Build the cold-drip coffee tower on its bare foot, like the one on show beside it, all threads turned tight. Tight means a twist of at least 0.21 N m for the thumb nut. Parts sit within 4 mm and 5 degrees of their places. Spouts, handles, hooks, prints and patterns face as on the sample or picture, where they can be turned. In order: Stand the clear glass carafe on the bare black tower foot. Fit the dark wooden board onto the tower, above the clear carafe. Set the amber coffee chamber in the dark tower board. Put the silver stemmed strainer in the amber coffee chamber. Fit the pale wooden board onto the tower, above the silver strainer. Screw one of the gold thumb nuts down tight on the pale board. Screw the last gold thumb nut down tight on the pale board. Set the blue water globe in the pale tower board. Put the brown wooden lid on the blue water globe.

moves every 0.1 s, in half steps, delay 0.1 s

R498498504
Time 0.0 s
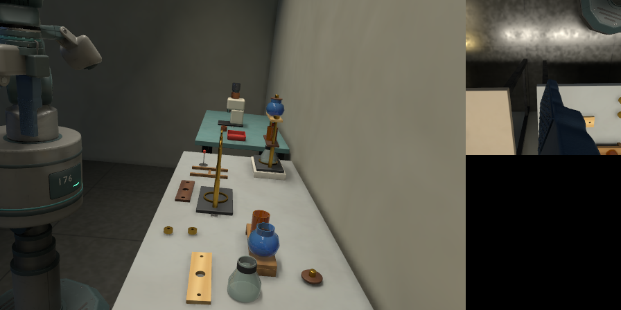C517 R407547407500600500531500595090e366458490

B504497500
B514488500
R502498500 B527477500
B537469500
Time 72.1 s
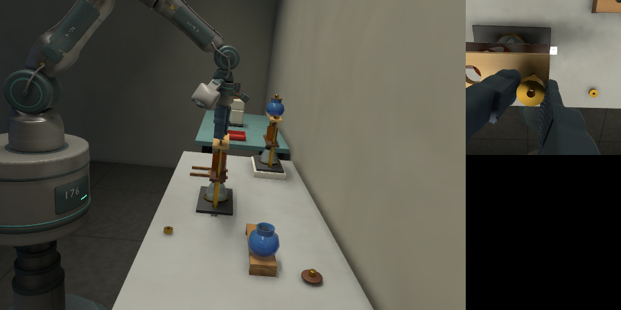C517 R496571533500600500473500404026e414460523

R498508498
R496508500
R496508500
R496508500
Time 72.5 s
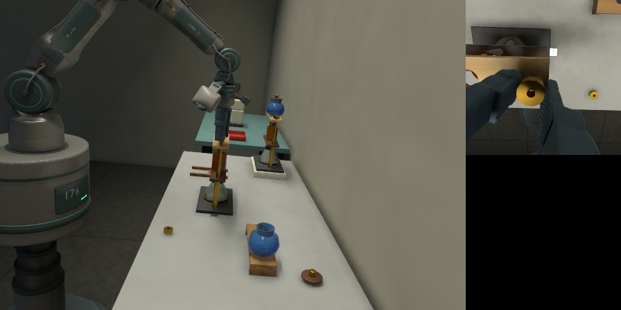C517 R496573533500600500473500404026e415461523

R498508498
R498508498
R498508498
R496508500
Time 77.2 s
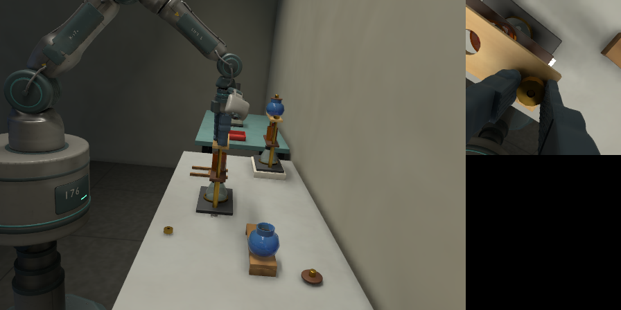C517 R498577533500600500533500406026e417463523

R512498503500410500500
R511498511500384500500
R506498515500380500500
R504496515500378500500
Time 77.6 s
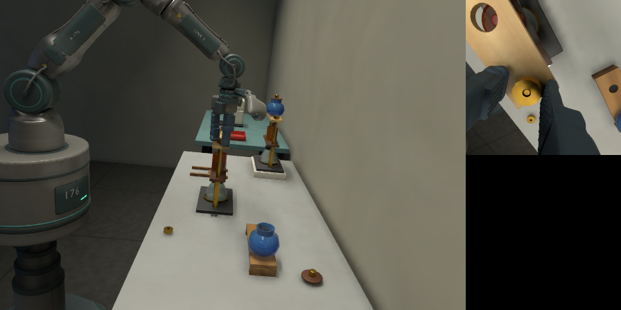C517 R500577533500600500575500434038e419464523

R502496514502378498500
R498496516502378498500
R494496515502380500500
R490496515500380500500
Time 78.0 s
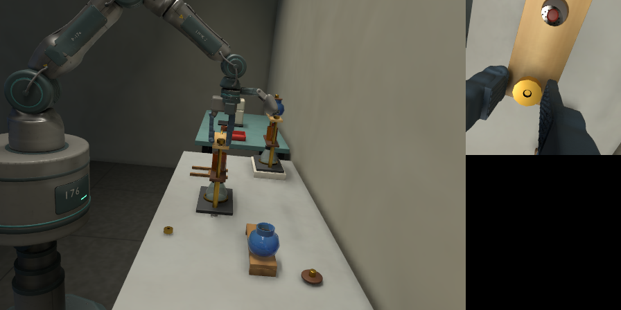C517 R502577536500600500599500513038e420465525

R488498513502380500500
R485498510502380500500
R481498506502380500500
R481496504502378500500
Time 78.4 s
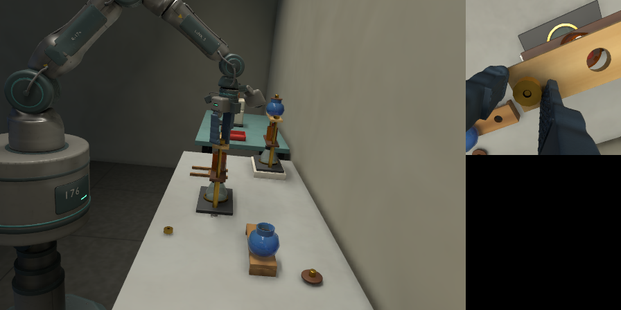C517 R500577539500600500556500583038e419464526

R480496500502378500500
R482498496500380500500
R481498494500380500500
R483498490500380502500
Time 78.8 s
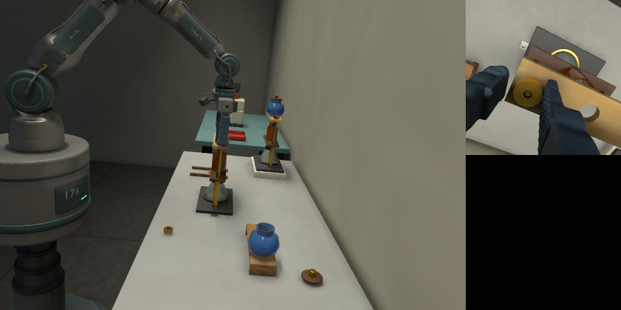C517 R496577540501600500475500597038e416462526

R485496488500380502500
R488496485500380500500
R490496483502378500500
R494496481500378500500
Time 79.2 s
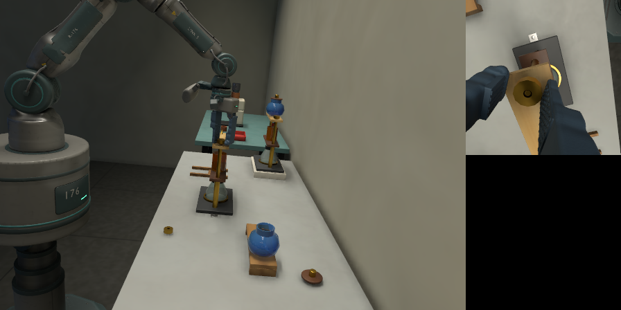C517 R494577538500600500411500546038e415461525

R498498482500380500500
R502498484500380500500
R504498482500380500500
R508498485498378500500
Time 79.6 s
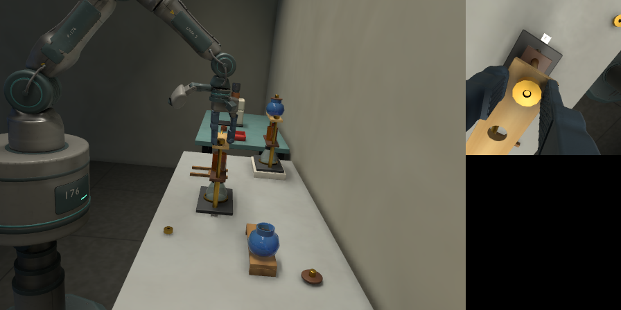C517 R494577534500600501407500464038e415461523

R510496487498386500500
R505496492500426500500
R500498496500470500500
hold
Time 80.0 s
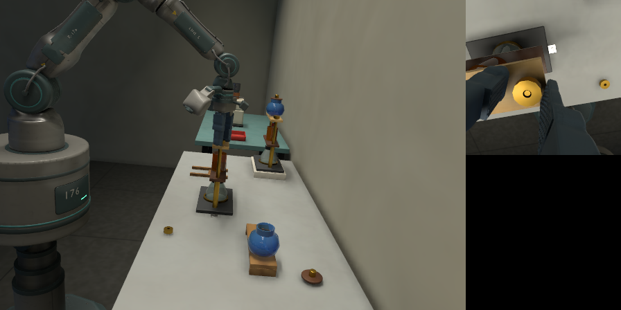C517 R496577532499600500455500411038e416462523

hold
hold
R498496502500502498476
R500496504
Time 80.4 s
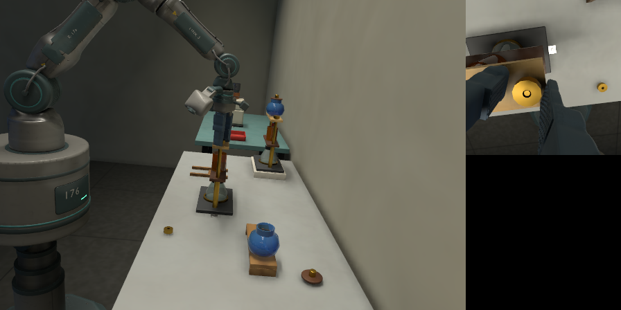C517 R496577532499600500457499410038e416462523

R500496504
R496496500500508500500
R494496501500546500500
R489496505500590500500
